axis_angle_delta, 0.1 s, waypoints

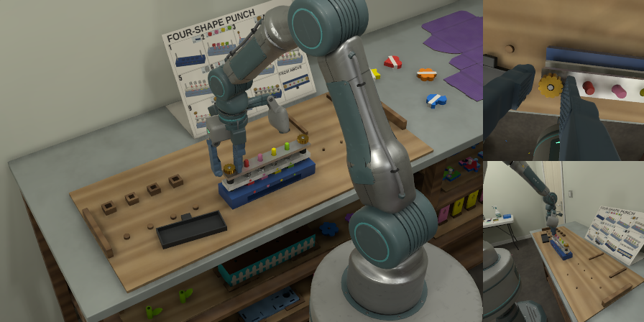R 500 6 113, -1 0 -100, -33 -94 0, 37. Base. Camera -482 761 1174, 60 -47 -65, -64 -77 -4

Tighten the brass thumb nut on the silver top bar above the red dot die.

position: 0.1 -0.1 -0.1; rotation: -0.01 -0.07 1.00 5.9; gripper: 0.0
base: 0.0 0.0 0.0
